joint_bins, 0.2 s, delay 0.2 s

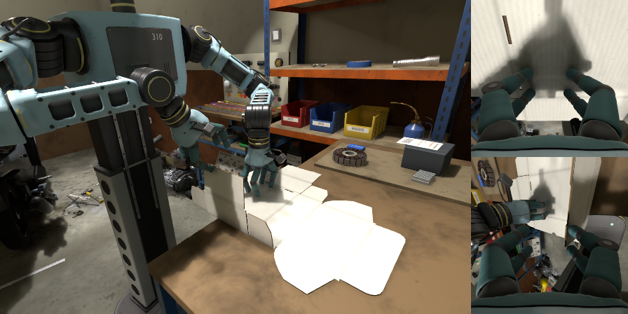R joints 58 54 -76 134 -108 58 -7, 343 -24 1025, 8 58 -81, -10 -80 -58, 56, tips 19 -37 131, 19 35 131, -19 37 131, -19 -37 131. L joints 40 41 -71 110 -129 87 -35, 379 135 867, 0 -1 -100, -14 -99 1, 47, tips 18 32 131, 19 -31 130, -19 -31 130, -19 32 130. Torso joints 797. Base. Camera 742 -449 1257, -56 73 -39, 80 59 -6

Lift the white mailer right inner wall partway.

128 128 129 128 128 128 128 130 128 128 128 128 129 128 128 128 128 128 128 128 128 128 128 128 128 128 128 125 128 128 128 128 128 128 128 128 128 128 128 128 128 128 128 128
